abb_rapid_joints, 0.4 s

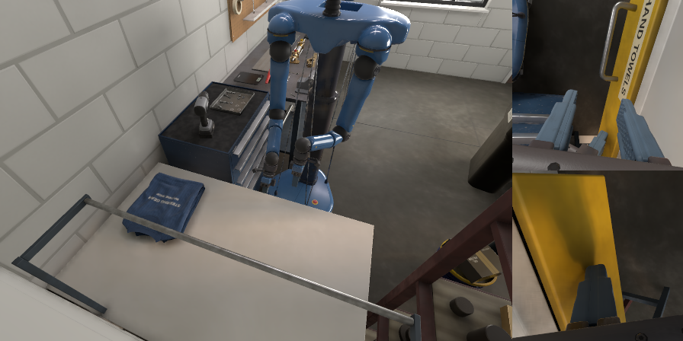R joints -20 1 82 -10 -50 -72, 539 -77 752, 56 7 -82, -82 -10 -57, 0. L joints -24 3 109 -6 -102 -60, 454 71 877, 20 2 -98, 97 12 20, 46. Torso joints 707. Base. Camera 1305 305 1902, -59 -33 -74, -47 88 -2
T_ROB_R: MoveAbsJ [-20.4,1.3,82.1,-10.1,-50.2,-72.4], vmax, fine, tool0;
T_ROB_R: g_MoveTo 0.0;
T_ROB_L: MoveAbsJ [-24.4,2.7,109.4,-6.1,-102.0,-60.3], vmax, fine, tool0;
T_ROB_L: g_MoveTo 45.8;
Set_torso [707.2];
Set_base [0.0,0.0,0.0];

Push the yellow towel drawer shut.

T_ROB_R: MoveAbsJ [-20.2,2.6,81.2,-10.1,-49.1,-72.8], vmax, fine, tool0;
T_ROB_L: MoveAbsJ [-24.3,2.7,109.3,-6.1,-101.9,-60.4], vmax, fine, tool0;
